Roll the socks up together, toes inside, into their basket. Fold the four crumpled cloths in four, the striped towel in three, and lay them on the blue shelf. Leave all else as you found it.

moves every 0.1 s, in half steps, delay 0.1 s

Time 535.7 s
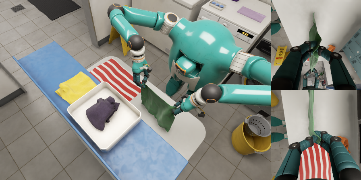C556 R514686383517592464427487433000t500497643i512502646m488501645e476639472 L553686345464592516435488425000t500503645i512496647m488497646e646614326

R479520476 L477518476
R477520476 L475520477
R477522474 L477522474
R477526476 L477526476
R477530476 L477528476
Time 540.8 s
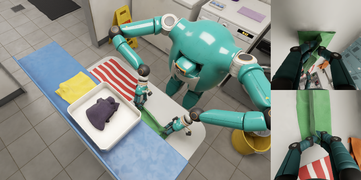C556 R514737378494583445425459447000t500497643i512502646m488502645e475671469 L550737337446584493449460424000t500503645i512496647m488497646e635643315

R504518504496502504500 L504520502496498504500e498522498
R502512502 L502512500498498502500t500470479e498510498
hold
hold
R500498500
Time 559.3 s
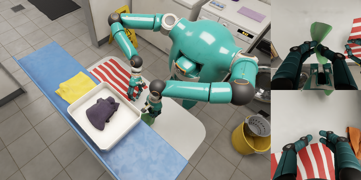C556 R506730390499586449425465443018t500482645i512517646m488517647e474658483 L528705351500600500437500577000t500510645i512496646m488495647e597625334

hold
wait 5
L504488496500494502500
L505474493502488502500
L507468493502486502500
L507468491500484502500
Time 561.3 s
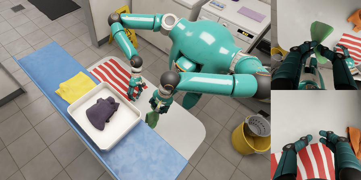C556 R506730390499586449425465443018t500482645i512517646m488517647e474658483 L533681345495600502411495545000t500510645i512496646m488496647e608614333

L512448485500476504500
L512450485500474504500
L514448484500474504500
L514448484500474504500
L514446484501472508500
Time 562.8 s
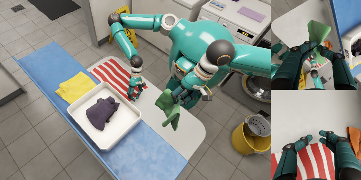C556 R506730390499586449425465443018t500482645i512517646m488517647e474658483 L545636330470595488409468474000t500509645i512496646m488496647e634598338

L512454485497474512500
L511458487497476512500e512498501
L507460487497476512500e510500499
L504466485495480513500e508502497
L502466486491484513500e510504497
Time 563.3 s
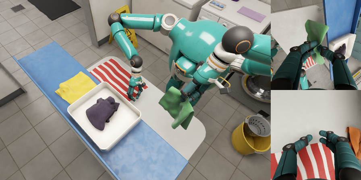C556 R506730390499586449425465443018t500482645i512517646m488517647e474658483 L547624326464591478421458455000t500509645i512496646m488496647e638597339

L498472482489486513500e508504497
L494472479488488515500e506504495
L489474477488488515500e501506494
L485478475489488513500
L483480474489490513500
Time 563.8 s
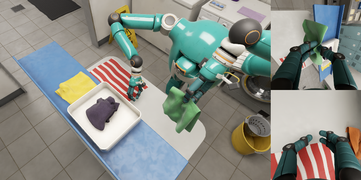C556 R506730390499586449425465443018t500482645i512517646m488517647e474658483 L546617320456582465434443451000t500509645i512496646m488496647e640598338

L483478474489490513500
L483482474491490511500
L481484474491492511500
L481486474491492511500
L483486476491492511500
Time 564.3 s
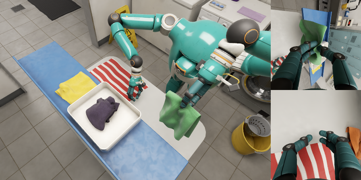C556 R506730390499586449425465443018t500482645i512517646m488517647e474658483 L541612313451575455444433451000t500509645i512496646m488496647e638598339

L481486478491492511500
L483488478491492509500
L488492485495494507500
hold
hold
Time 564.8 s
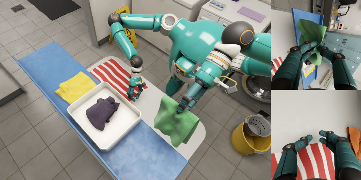C556 R506730390499586449425465443018t500482645i512517646m488517647e474658483 L537608307448567446454426452000t500509645i512496646m488496647e636598339

hold
hold
hold
hold
hold
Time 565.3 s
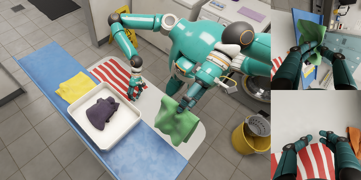C556 R506730390499586449425465443018t500482645i512517646m488517647e474658483 L537608307448567446454425452000t500509645i512496646m488496647e636598339

hold
hold
hold
hold
hold
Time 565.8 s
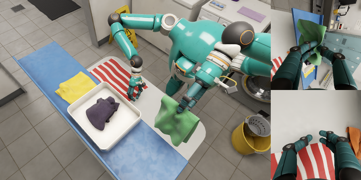C556 R506730390499586449425465443018t500482645i512517646m488517647e474658483 L537608307448567446454425452000t500509645i512496646m488496647e636598339

hold
hold
hold
hold
hold
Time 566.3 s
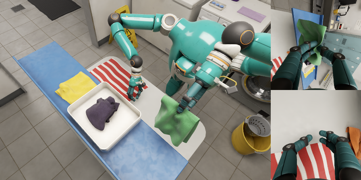C556 R506730390499586449425465443018t500482645i512517646m488517647e474658483 L537608307448567446454425452000t500509645i512496646m488496647e636598339

L493500493498500502500
L488500485494500505500
L484500482492500505500
L484498482495500507500
L482498482495500507500
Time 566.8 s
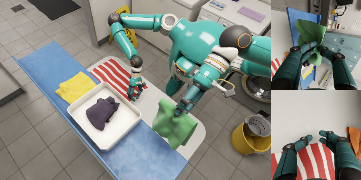C556 R506730390499586449425465443018t500482645i512517646m488517647e474658483 L534608304447563444456422455000t500509645i512496646m488496647e635598338

L484498482493500507500
L482500480493500507500
L482500480493500507500
L482500480493500507500
L481498478493500507500
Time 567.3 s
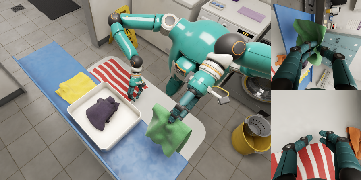C556 R506730390499586449425465443018t500482645i512517646m488517647e474658483 L529608299443556440461417460000t500509645i512496646m488496647e633600337

L481500478493500507500
L479500476491500509500
L479500476491500509500e492502499
L479500476493500509500
L477500476491500509500
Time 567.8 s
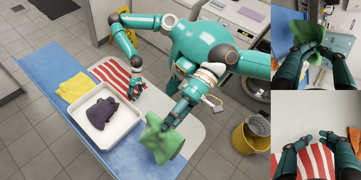C556 R506730390499586449425465443018t500482645i512517646m488517647e474658483 L524608292439548437467412466000t500509645i512496646m488496647e630601336

L475502475491500507500
L475502471491500507500
L475500471491500509500
L475500471489500511500
L473500471489500511500
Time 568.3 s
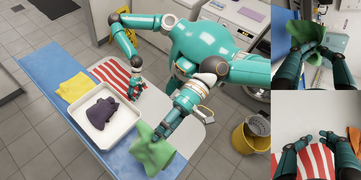C556 R506730390499586449425465443018t500482645i512517646m488517647e474658483 L517608285436538433474407473000t500509645i512496646m488496647e626604335

L473502471489500511500
L470502469489500509500
L468502467489500509500
L466500464491500509500
L464502462491500509500e460518498
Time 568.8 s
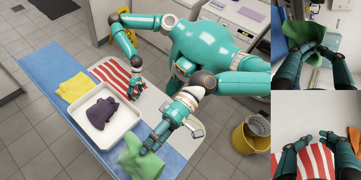C556 R506730390499586449425465443018t500482645i512517646m488517647e474658483 L508608277433525430483403482000t500509645i512496646m488496647e620608333

L461504460491500509500e456516503
L461506460491500509500
L461508460491500509500
L466506464491500509500
L472508469491500509500
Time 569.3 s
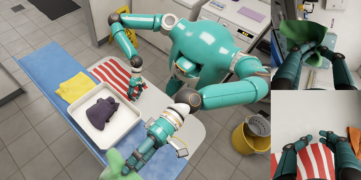C556 R506730390499586449425465443018t500482645i512517646m488517647e474658483 L498609266431514429490401490000t500509645i512496646m488496647e608614334

L479512476493500507500
L484514484
L491510491498500502500
hold
hold
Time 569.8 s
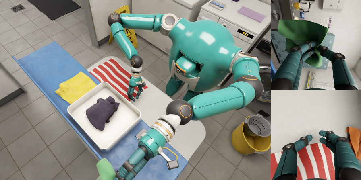C556 R506730390499586449425465443018t500482645i512517646m488517647e474658483 L493612261431508428494400494000t500509645i512496646m488496647e601620334

hold
L495522494502500498500
L493546491505500493500
L493556491507500493500
L498550496507500493500
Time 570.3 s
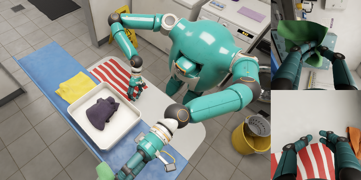C556 R506730390499586449425465443018t500482645i512517646m488517647e474658483 L493618260431512429491401491000t500509645i512496646m488496647e600622333

L502552504511500491500
L507550509513500489500
L511546513513500487500
L516540514513500487500
L518530518513500489500e518484498
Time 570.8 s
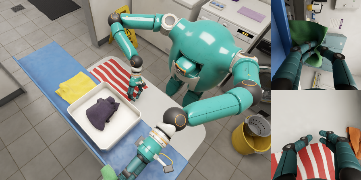C556 R506730390499586449425465443018t500482645i512517646m488517647e474658483 L494632262433526430482403481000t500509645i512496646m488496647e601624331

L521524522513500489500
L525518527513500487500
L528518531515500486500
L530512531513500489500
L529512529513500489500
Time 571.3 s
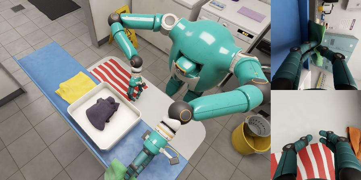C556 R506730390499586449425465443018t500482645i512517646m488517647e474658483 L501638269437541434471409470000t500509645i512496646m488496647e608619330

L527512529511500489500
L525510527507500493500
L523510526506500495500
L525510523507500493500
L525508523507500493500
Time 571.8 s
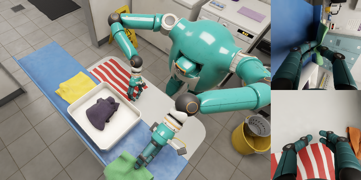C556 R506730390499586449425465443018t500482645i512517646m488517647e474658483 L508641276440551438465414463000t500509645i512496646m488496647e615616329

L523506524506500495500
L521506524506500495500
L521506522505500493500
L521506522505500493500
L518506520506500495500
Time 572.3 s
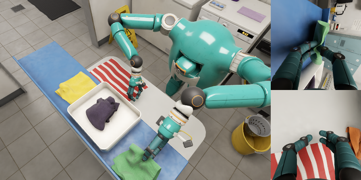C556 R506730390499586449425465443018t500482645i512517646m488517647e474658483 L514643283443557441460418459000t500509645i512496646m488496647e620614329

L518506520504500496500
L518506520504500496500e517490504
L518506518504500498500e520492502
L518506518504500498500e514494500
L518506516504500496500e516496500
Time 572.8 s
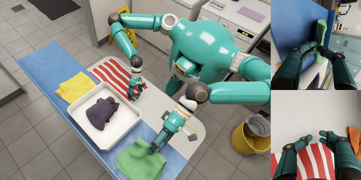C556 R506730390499586449425465443018t500482645i512517646m488517647e474658483 L519645288445561443458421456000t500509645i512496646m488496647e625612329

L516506516504500496500e512496501
L516506518504500498500e514496500
L516506516504500498500e514496500
L509502509
hold
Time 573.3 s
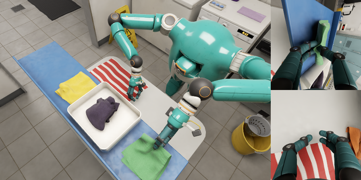C556 R506730390499586449425465443018t500482645i512517646m488517647e474658483 L524646292447564445456423454000t500509645i512496646m488496647e629611329

hold
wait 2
Lt500472482i500522487m500524486
L500498502t500482490i500512493m500513492
L500496502t500500498i500495499m500496498
L502496500t500510501i500485501m500486500
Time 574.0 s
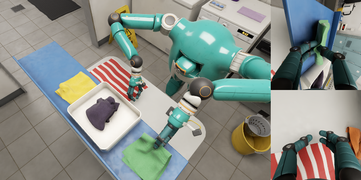C556 R506730390499586449425465443018t500482645i512517646m488517647e474658483 L524646292447564445456423454000t500509645i512496646m488496647e629611329

L502494500t500513501i500484500m500485500
Lt500512502i500486501m500486501
L500496500t500505500i500494500m500494500
L500496500t500501500i500499500m500499500
Lt500499500
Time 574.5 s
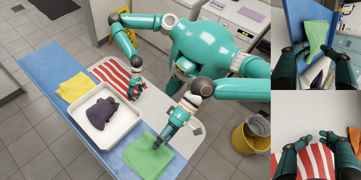C556 R506730390499586449425465443018t500482645i512517646m488517647e474658483 L524645293447564445456423454024t500521645i512480646m488480646e629610329

hold
Li500501500
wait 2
L507498507
L513494513
L516490516
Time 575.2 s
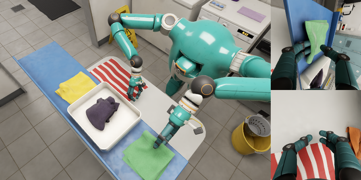C556 R506730390499586449425465443018t500482645i512517646m488517647e474658483 L525644294447564445455423454023t500520645i512481646m488481646e630610329

L518490518
L521490522
L523486524
L523484526
L523482526
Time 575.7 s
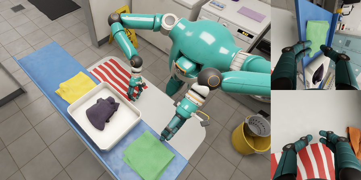C556 R506730390499586449425465443018t500482645i512517646m488517647e474658483 L530641299447564445456423454022t500520645i512481646m488481646e635608330

L525480525
L525478525
L523478524e521488510
L521478522e517488510
L518482518e515490508
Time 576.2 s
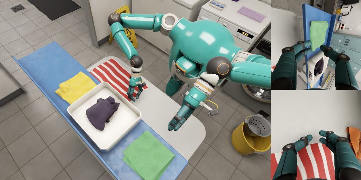C556 R506730390499586449425465443018t500482645i512517646m488517647e474658483 L537635306447564445456423454022t500520645i512481646m488481646e641606331

L516482516
L514482515
L511488511
L505492508
hold
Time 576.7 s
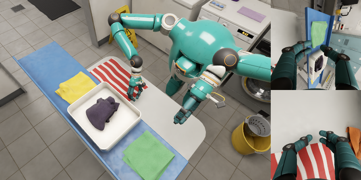C556 R506730390499586449425465443018t500482645i512517646m488517647e474658483 L541631310447564445456423454022t500520645i512481646m488481646e645604333

hold
hold
R490494499502508498500t500496500i500504500m500504500 L504504504506502503500t500505500i500495500m500495500
R481488496504514496500 L509508509513504507500
R477486494504518496500 L513510513515504508500
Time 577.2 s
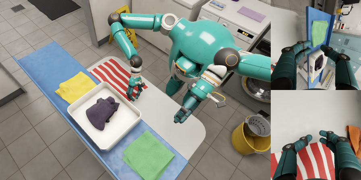C556 R504730390498586450423467446021t500480645i512518646m488519647e474658483 L541631311445565447456424452026t500522645i512479646m488479646e645605333

R475488495504520496500 L513512513515504508500
R473488495503522494500 L511516513517506510500
R473488493503522494500 L510518515519506510500
R471488493503524494500 L512520515519506512500
R469488493505526493500 L512522517521506512500
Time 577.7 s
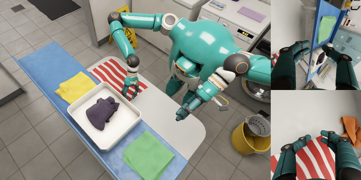C556 R497726389493588453412472461026t500478645i512521646m488521647e474656482 L544635315437567461460429442032t500525645i512476646m488476646e653609331

R467488492505528491500 L512526517523506512500
R465488490505528491500 L512528519524506514500
R463490492507530491500 L512534519526508515500
R463492492507532491500 L512538519528508515500
R461494490507534491500 L510542517530508515500
